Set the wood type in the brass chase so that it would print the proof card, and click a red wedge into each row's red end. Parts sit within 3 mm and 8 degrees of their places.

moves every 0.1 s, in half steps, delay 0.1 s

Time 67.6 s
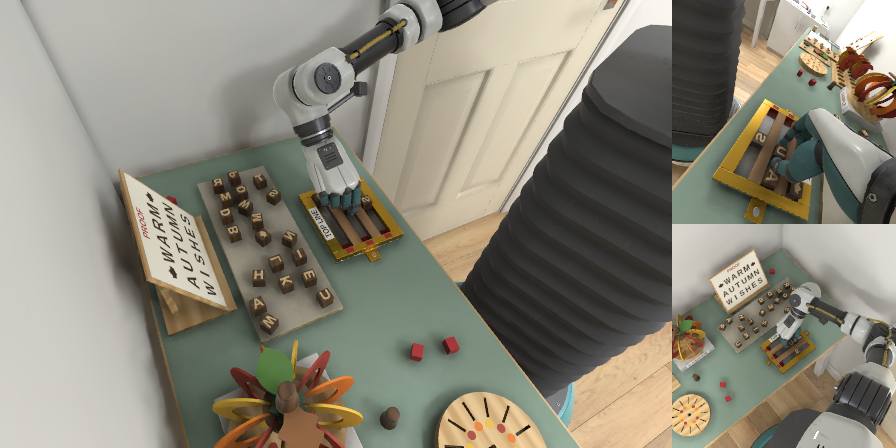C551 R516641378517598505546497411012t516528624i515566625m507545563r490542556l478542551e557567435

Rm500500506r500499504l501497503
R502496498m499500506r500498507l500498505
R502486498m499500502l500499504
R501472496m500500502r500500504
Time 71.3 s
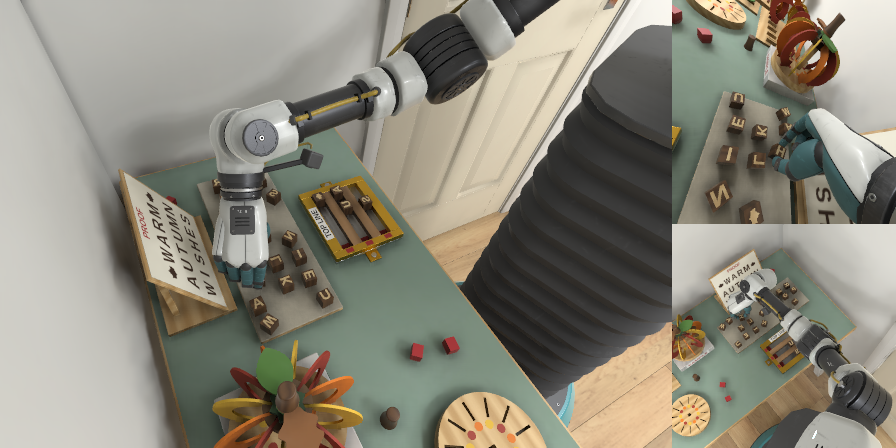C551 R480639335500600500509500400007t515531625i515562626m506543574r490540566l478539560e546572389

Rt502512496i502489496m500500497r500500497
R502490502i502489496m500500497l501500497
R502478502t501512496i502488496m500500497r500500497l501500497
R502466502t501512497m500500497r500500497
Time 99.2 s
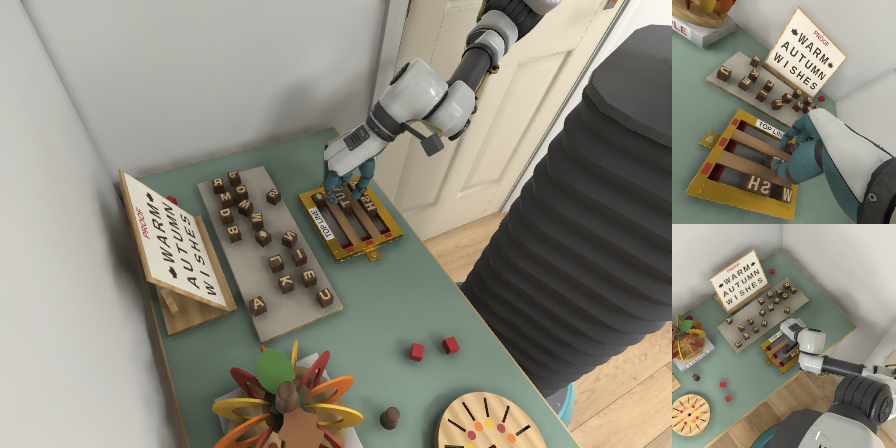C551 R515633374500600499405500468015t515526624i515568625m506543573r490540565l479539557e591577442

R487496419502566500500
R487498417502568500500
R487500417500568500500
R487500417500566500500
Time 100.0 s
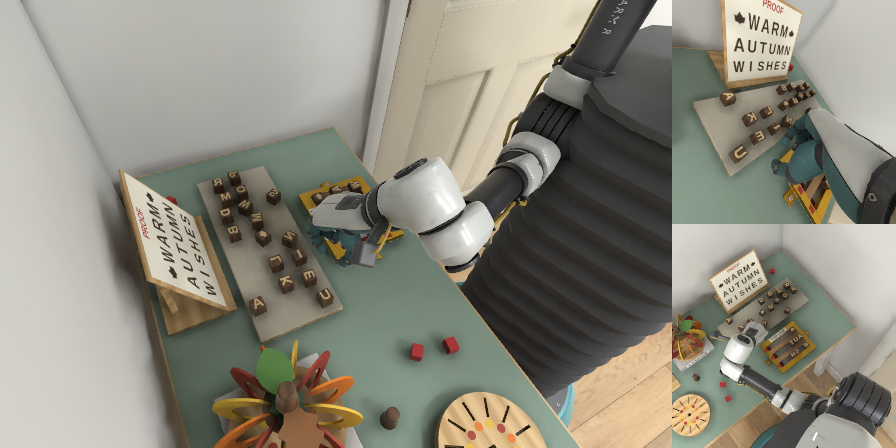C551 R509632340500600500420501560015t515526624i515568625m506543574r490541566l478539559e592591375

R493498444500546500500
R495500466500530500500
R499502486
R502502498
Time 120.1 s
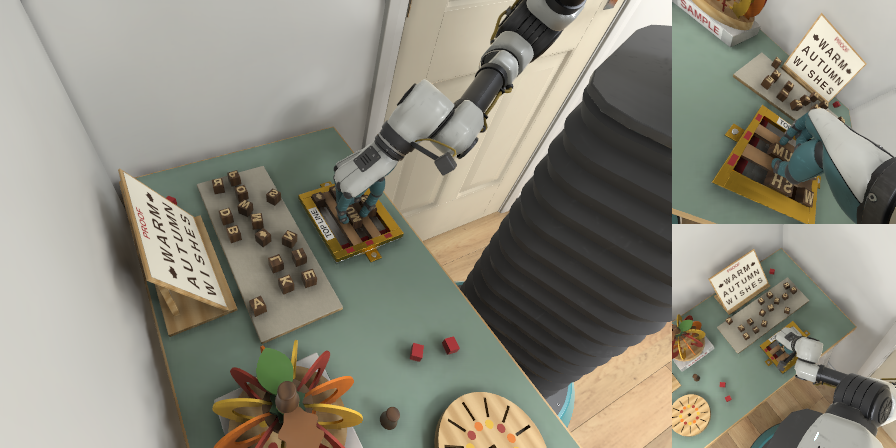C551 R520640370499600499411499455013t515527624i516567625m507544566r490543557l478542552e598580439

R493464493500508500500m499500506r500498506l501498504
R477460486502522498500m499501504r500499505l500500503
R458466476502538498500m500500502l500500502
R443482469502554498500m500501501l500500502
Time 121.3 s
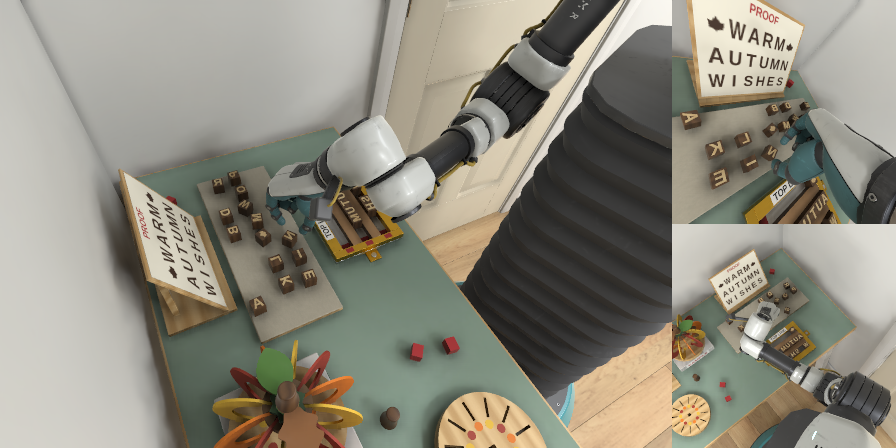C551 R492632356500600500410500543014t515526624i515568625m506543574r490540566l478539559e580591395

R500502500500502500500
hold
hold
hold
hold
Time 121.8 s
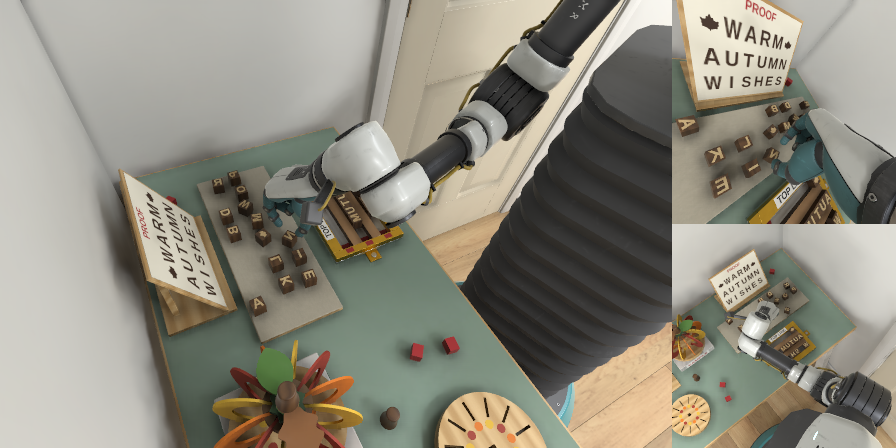C551 R491633356500600500411500545014t515526624i515568625m506543574r490540566l478539559e579590393

hold
R504496501
hold
hold
hold
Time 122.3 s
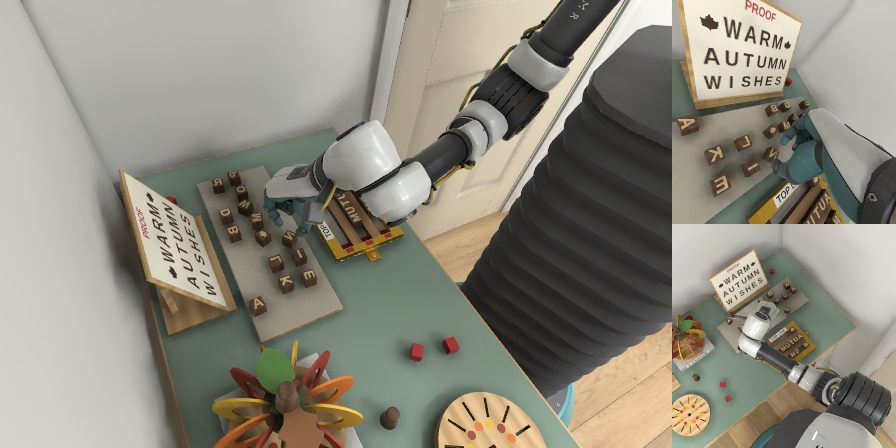C551 R491633356500600500411500545014t515526624i515568625m506543574r490540566l478539559e579591393

R502508500
R502518502502500500500
R502522502
R502520500
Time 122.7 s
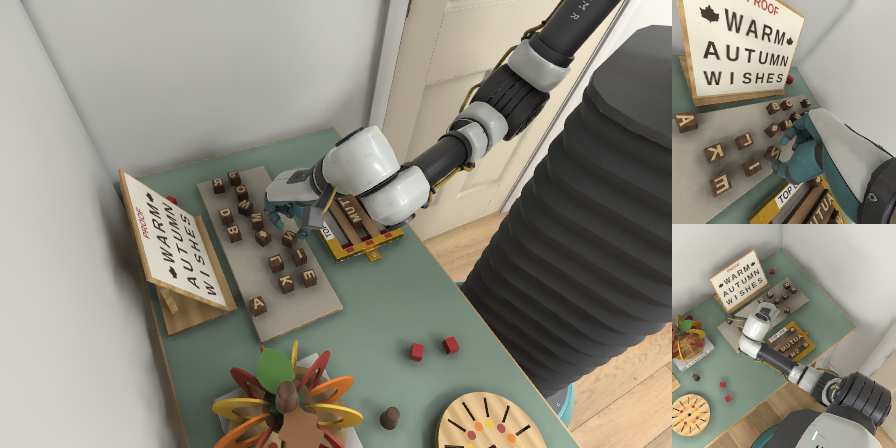C551 R491636357500600500411500545014t515526624i515568625m506543574r490540566l478539559e579591393

R502514500
R502508500
hold
hold
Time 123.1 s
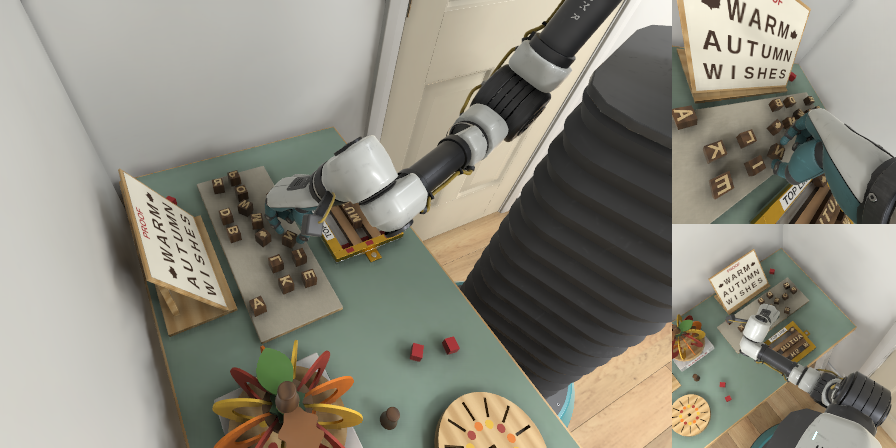C551 R491639357500600501411500545014t515526624i515568625m506543574r490540566l478539559e579591393

hold
R502498500t500504500i500495500
R502500500
Rt500504500i500495500
Rt500503500i500495500
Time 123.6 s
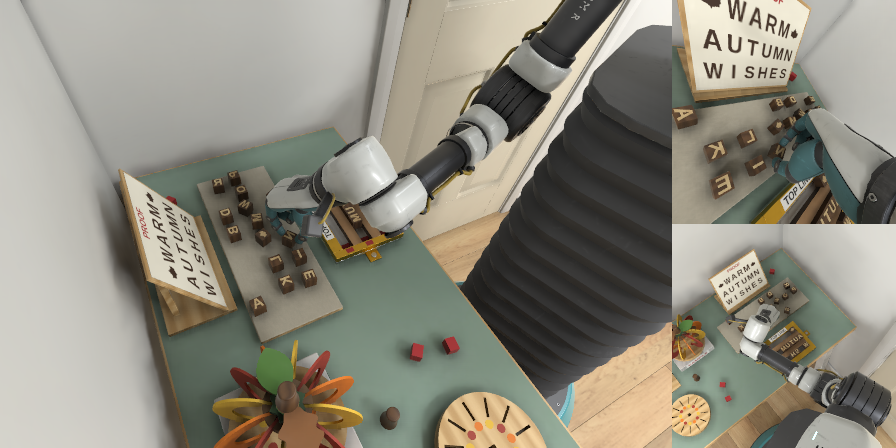C551 R491639357500600500411500545009t515530624i515564625m506543574r490540566l478539559e580591393

Rt500503500i501495500
Rt500501499i500497499
Rt500506498i501493497m500500498r500500499l501500499
R502490498t501511497i502490496m500500497r500500497l501500497
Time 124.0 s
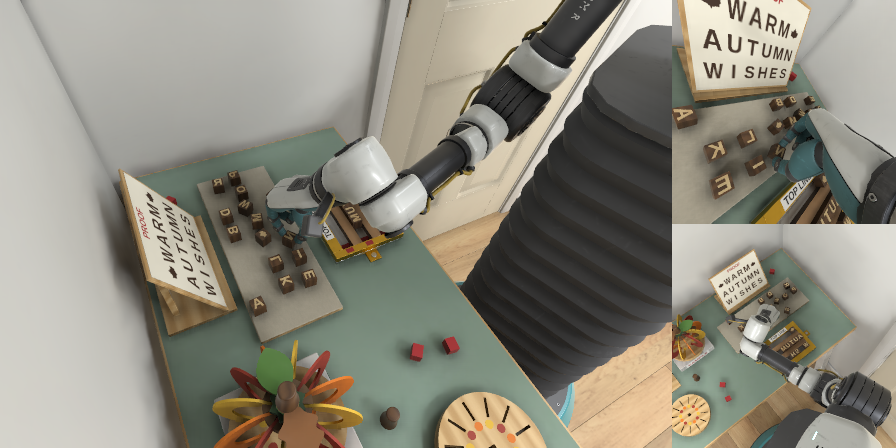C551 R491639357500600500411500545008t515530624i515562626m506544574r490540566l478539559e580591393

R502478498t501512497i502490497
R500466500m500500497r500500497
R500458500m500500497r500500497l501500498
R511460502500492500500m500500497l501501498
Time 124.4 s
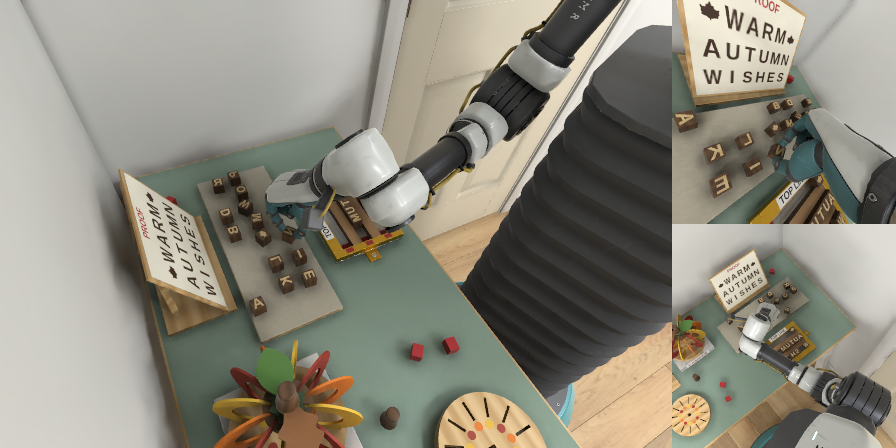C551 R491635357500600500411500545007t515531624i516561625m506544571r490540562l479539556e579591393

R527468505500478500500m500500497r500500497l500500498
R549482512500462500500m500500497r500500497l500500498
R564490515500446500500
R575496519500438500500m500500497r500501498l500501498
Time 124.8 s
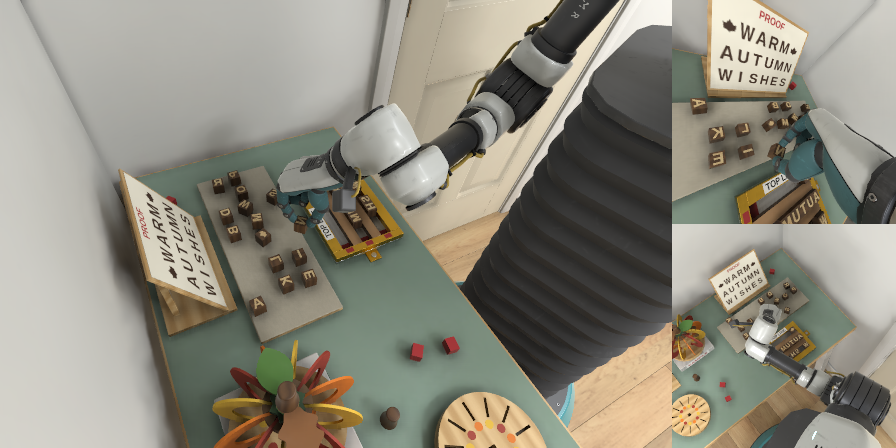C551 R498630358500600501403500526007t515531624i516561625m506544567r490540559l479540554e583591400

R577498519500434500500
R577500517500434500500
R575502515500436500500t502511497m500501498r499501499l500501499
R566508513500444500500
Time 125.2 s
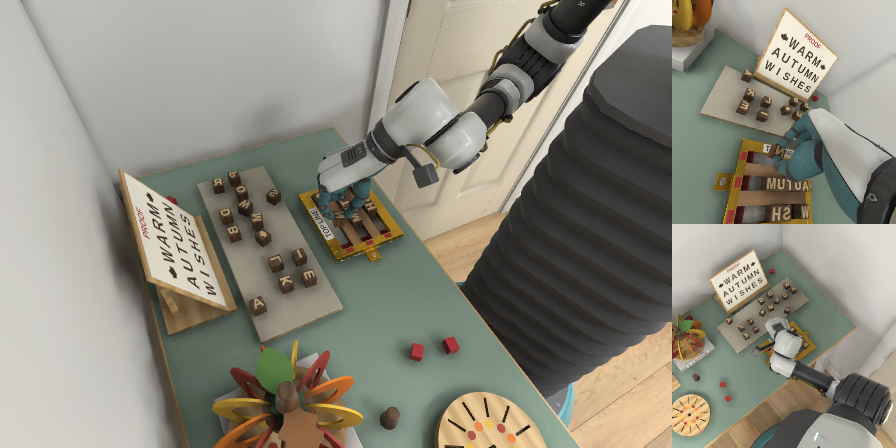C551 R514630362499600501402499479007t515531624i516561625m507544564r490541557l479541552e595589420

R549516510500458500500
R530518506500476498500r500501499
R512512500500490498500
R501506496
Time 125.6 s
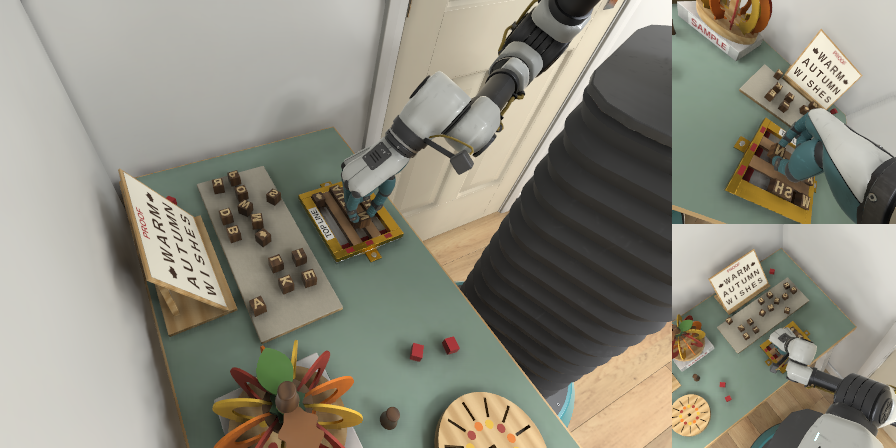C551 R523633365499600501411500454007t516531624i516561625m507545563r490542556l478541551e601584433

hold
hold
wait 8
R500500498
R500504498
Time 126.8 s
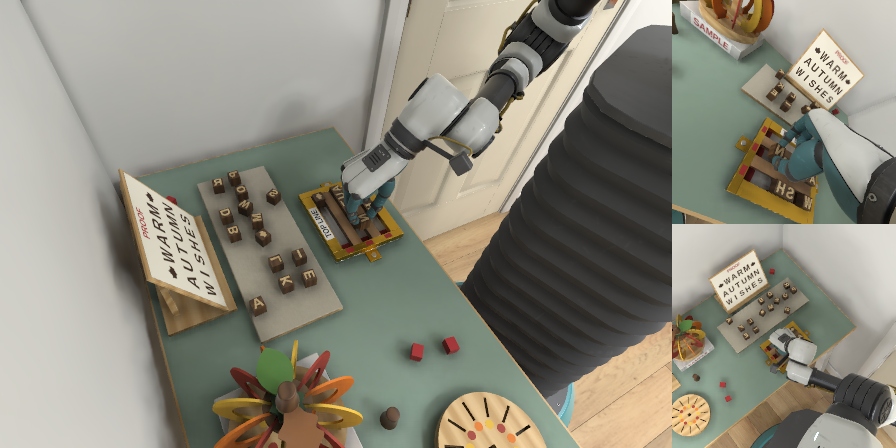C551 R523634365499600501411500454007t516531624i516561625m507545563r490542556l478541551e601584433

R500506498500502500500
R502508498
R502510498
R500510498
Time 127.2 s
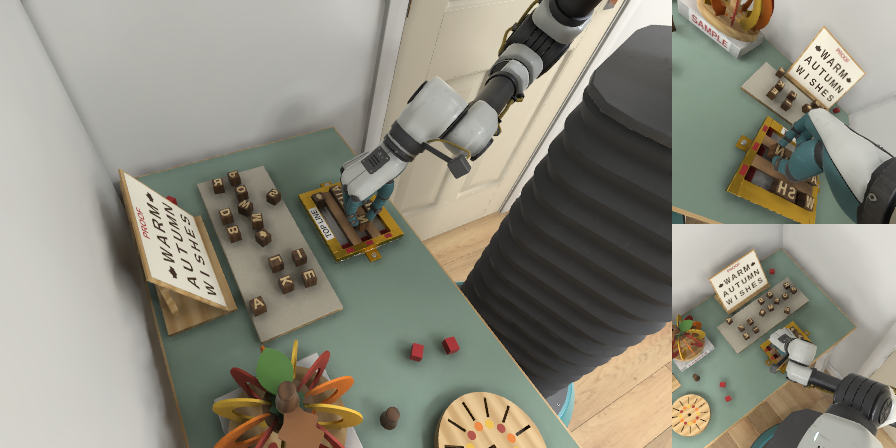C551 R523635365500600501411500455007t516531624i516561625m507545563r490542556l478541551e601584433

R500510498
R500510498
R500508500
R498506500
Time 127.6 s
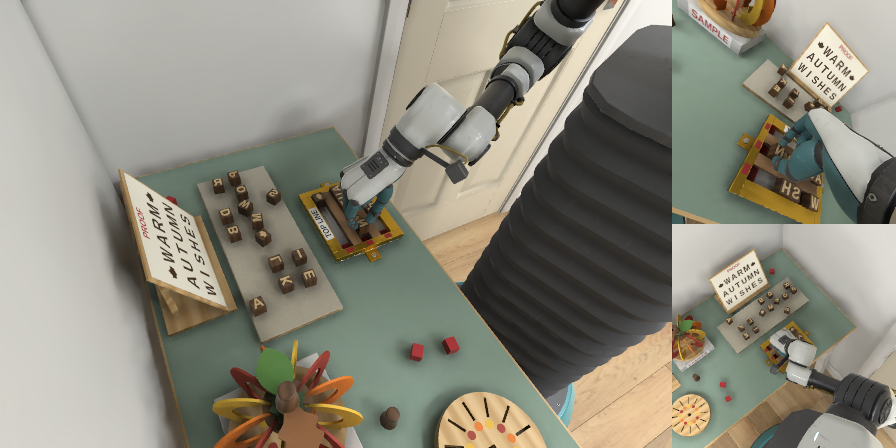C551 R523638365500600501411500455007t516531624i516561625m507545563r490542556l478541551e602585432

R498506500
R500506500
hold
hold
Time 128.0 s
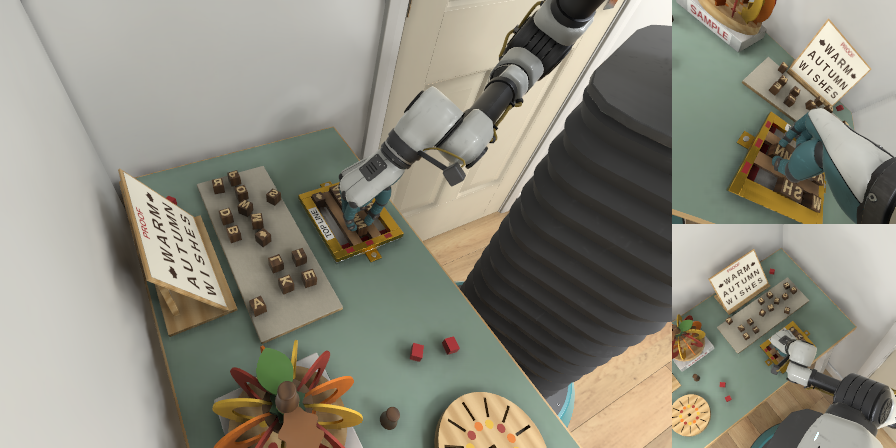C551 R522640365500600501411500455007t516531624i516561625m507545563r490542556l478541551e602585432

hold
Rt501506498i500494498
R500500498t500501500i500499500
Rt500498500i500502500
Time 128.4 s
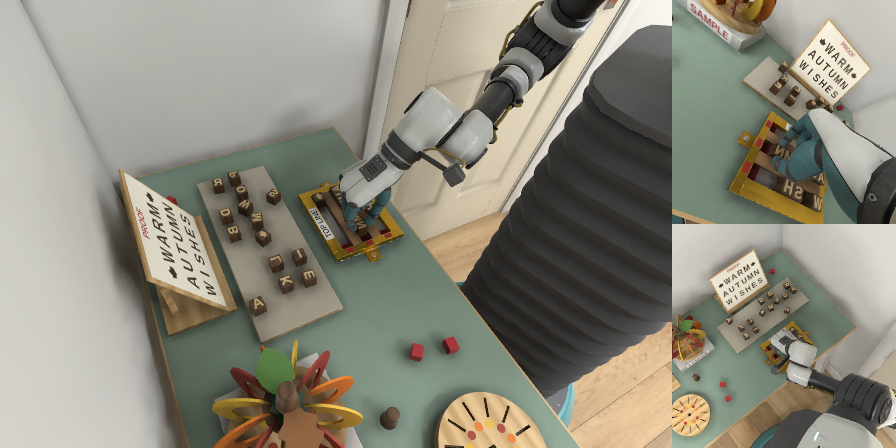C551 R523640365500600501411500455007t516531624i516562625m507545563r490542556l478541551e602585432

Rt500496500i500504500
hold
hold
Ri500502500
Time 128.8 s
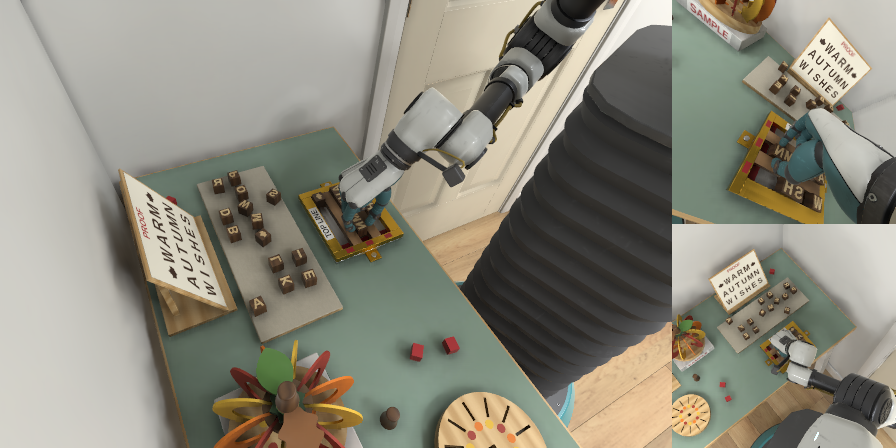C551 R522640366499600501411500455013t516527624i516565625m507545563r490542556l478541551e602585432

R501490496
R501476496
R491464487i500501500m500499504r500499502l500499502
R474460473500498500500m500500506r500498506l500499503
R453466450t499499500m500500506l501497504
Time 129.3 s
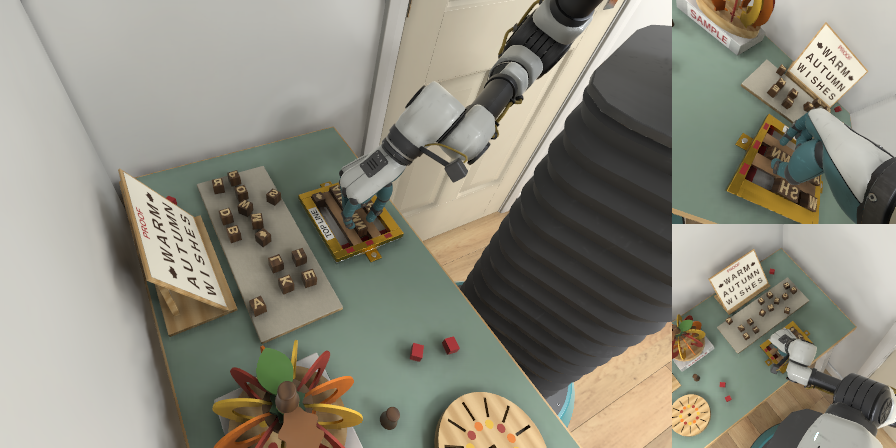C551 R522636365499600501411500455014t516527624i516566625m507545564r490542557l478541552e601584432

R435480430500496500500i499501500m500500503l501499505
R424492418m500500502r500500502
R420496417500496500500m500500502r500500502l500500503
R422498418500496500500r500500502
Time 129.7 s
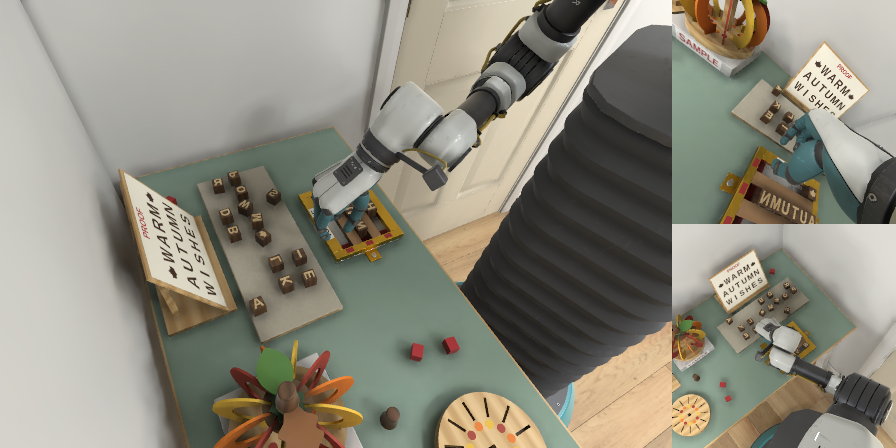C551 R509632352500600500412500453015t515526624i515568625m507544569r490540562l479539557e590589417

R422496418500496500500m500500502r500500502l500500502
R424496420500496500500m500500502r500500502
R422496420
R435498432498498502500m499500502
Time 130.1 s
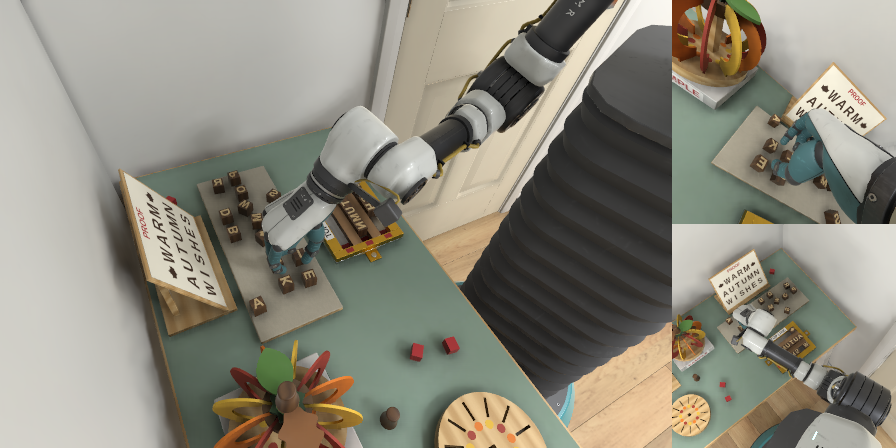C551 R492632335500600500413501450015t515526624i515568625m507544572r490540565l478539559e577590395

R453498450498498502500
R474500471
R491502487m500500501
R500502498
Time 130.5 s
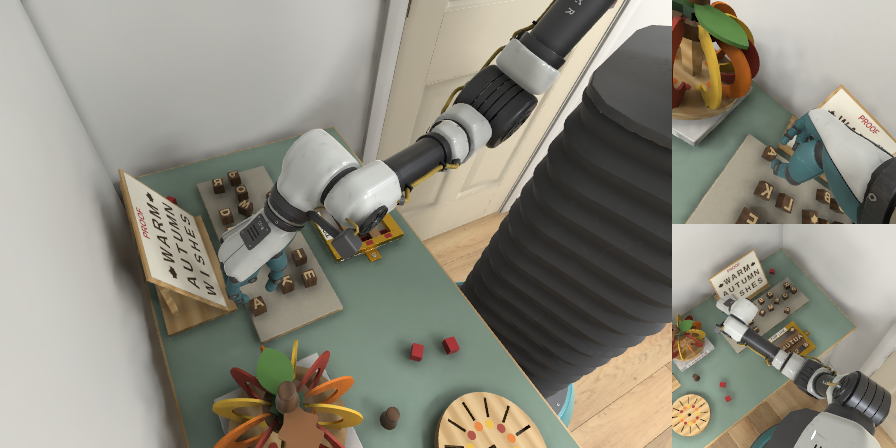C551 R481633324500600500414500449015t515526624i515568625m506544573r490540566l478539560e568586382

hold
hold
hold
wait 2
R504494501
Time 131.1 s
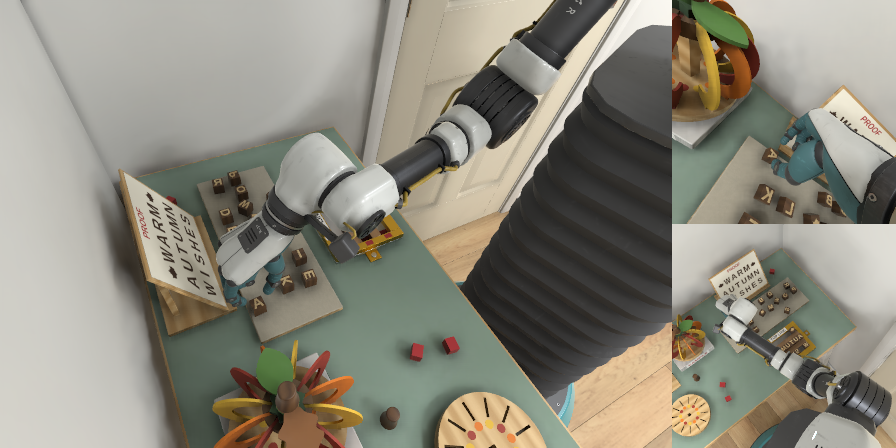C551 R481633323500600500414500449015t515526624i515568625m506544574r490540566l478539560e568585381

R505494503
hold
hold
hold
R502506500502498500500
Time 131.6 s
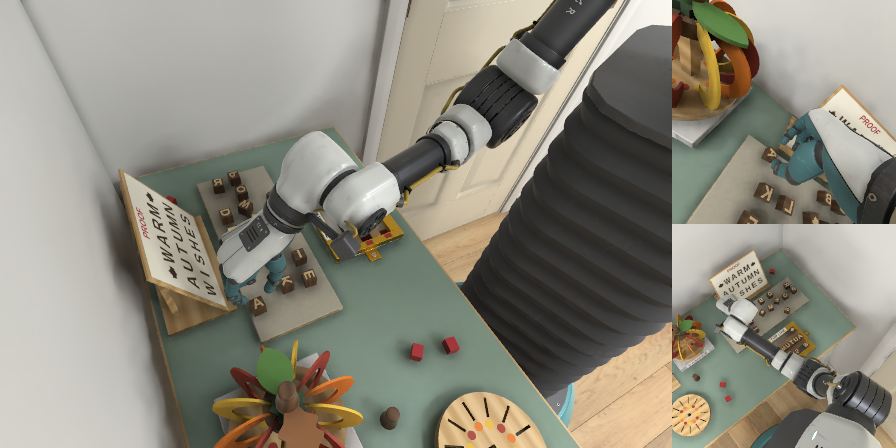C551 R481633324500600500414500449015t515526624i515568625m506544574r490540566l478539560e568586382

R502516500
R504522499
R504520499
R502516500
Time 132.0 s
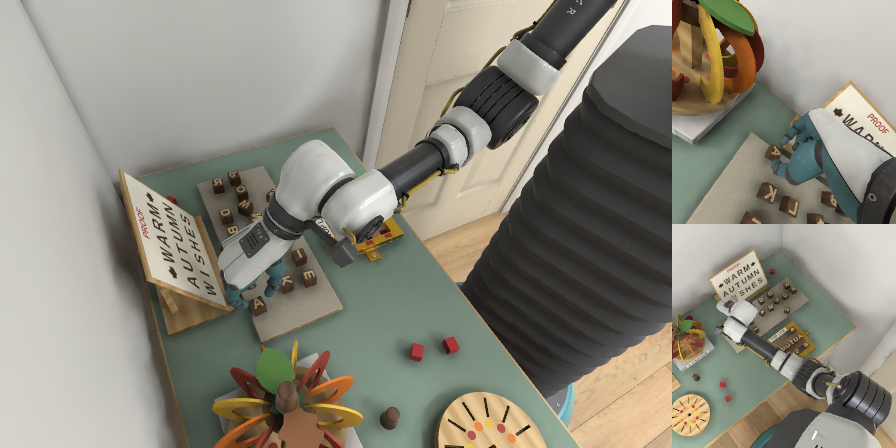C551 R481637324500600500415500448015t515526624i515568625m506544574r490540566l478539560e568586381

R502508500
R502502500
hold
hold
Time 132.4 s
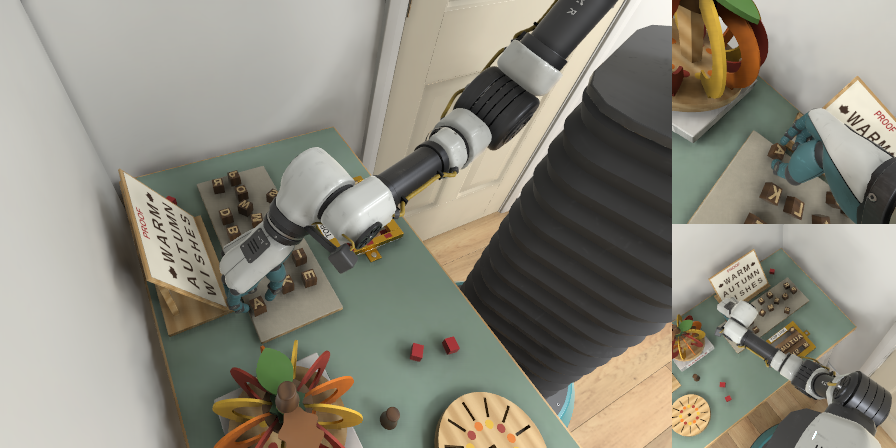C551 R481639324500600500415500448015t515526624i515568625m506544574r490540566l478539560e568586380

hold
Rt500504500i500496500
R502498500
Ri500496500
Rt500503500i500496500
Ri500496500
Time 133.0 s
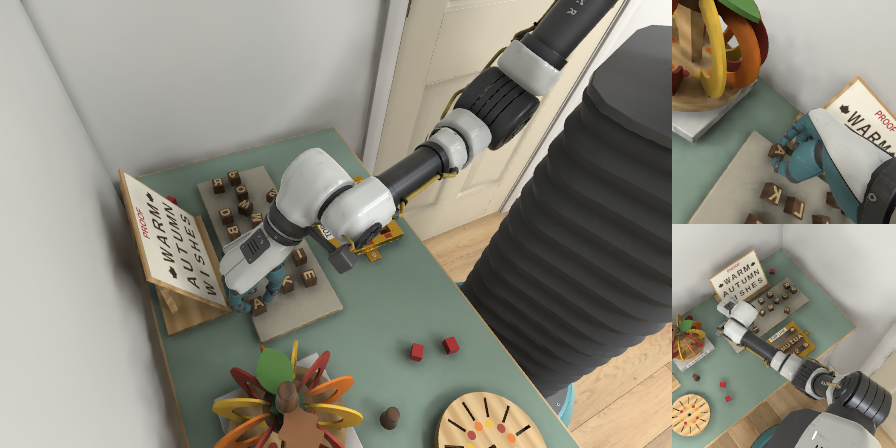C551 R481639324500600500415500448010t515530624i515565625m506544574r490540566l478539560e568586380

Rt500503500i501495500
Rt500501500i500497499
R504490501t501506499i501493498m500500498r500500498l501500498
R504480501t501511497i501490496m500500497r500500497
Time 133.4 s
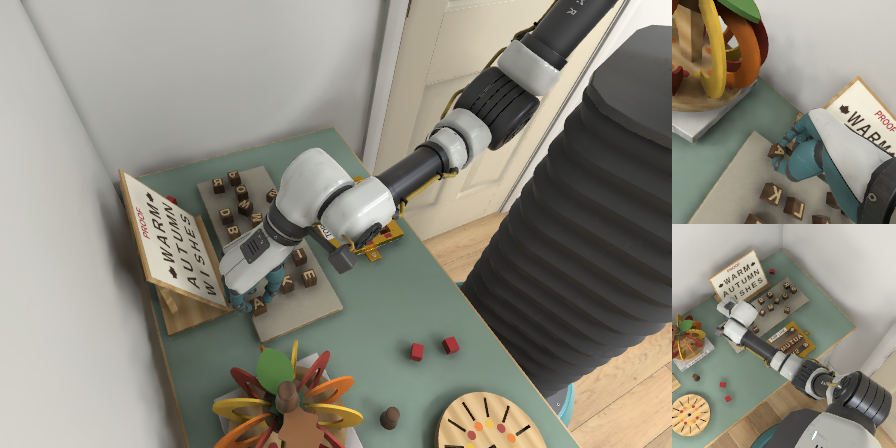C551 R481639323500600500415500448008t515530624i515562626m506544574r490540566l478539560e568585380

R502466500i502490497m500500497l501500497
R502456500t501513496i502489497m500500497r500500497
R506458509500492500500m500500497r500500497l501500497
R516470527500478500500m500500497
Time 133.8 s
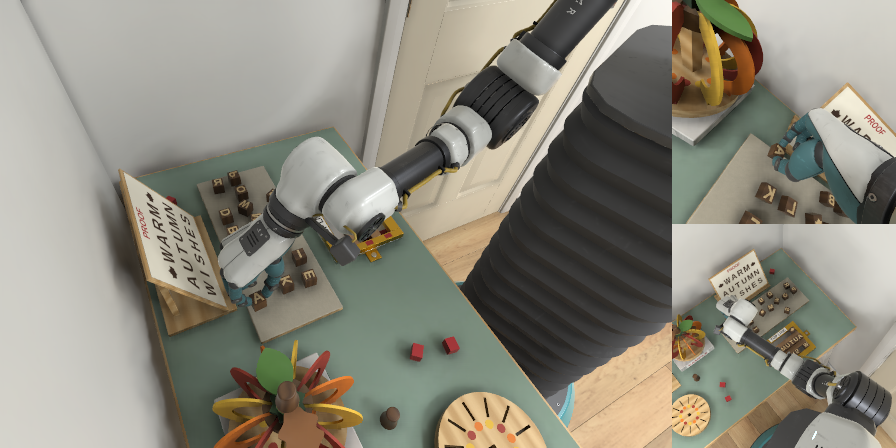C551 R481634323500600500415500448007t515531624i516561625m506544571r490540563l479539557e568586381

R526482548500460500500t501511497m500500497r500500497l500500498
R538490566500442500500i501488496m500500497l500500498
R544494575500432500500
R547496578500428498500m500500497r500501498l500501498
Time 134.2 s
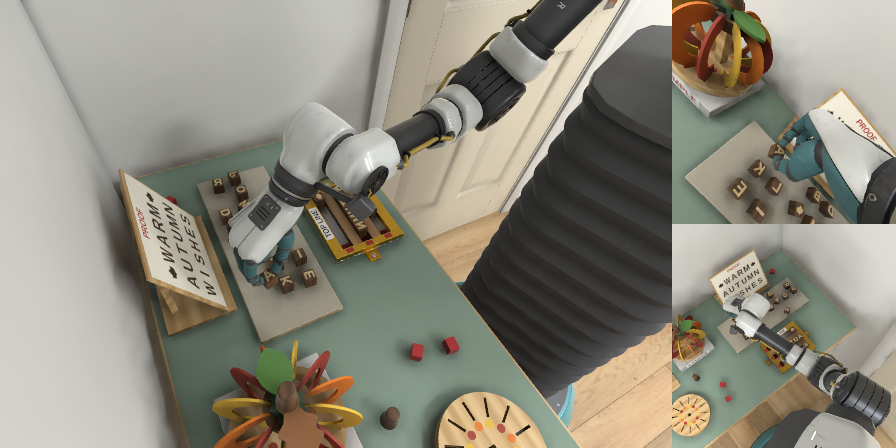C551 R486630332499600501431500428006t515532624i516562625m506544567r490540559l479539554e567586396

R547496578500430498500
R544496577500430498500
R544496577500430498500m500501498r500501499l500501499
R544496577498428498500
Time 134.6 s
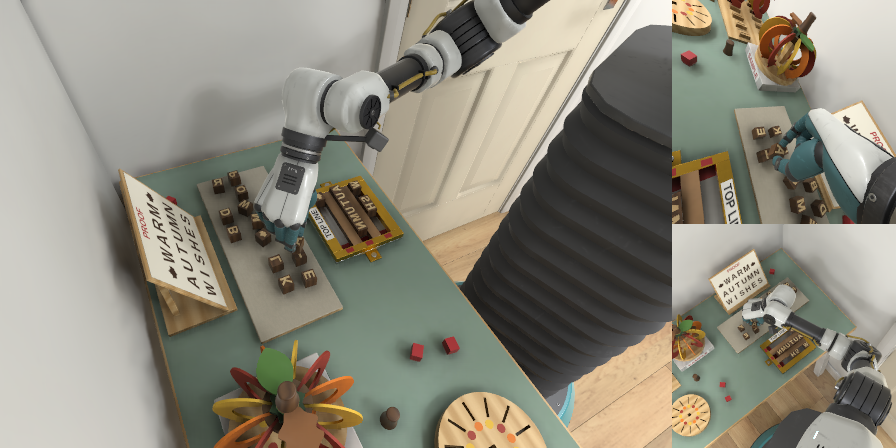C551 R495630349499600501475501403006t515532624i515561625m506544564r490541557l479540552e562577422

R544498577498430498500
R542502577500432498500r499501499l500501499
R536508566500440498500
R527514550500454500500
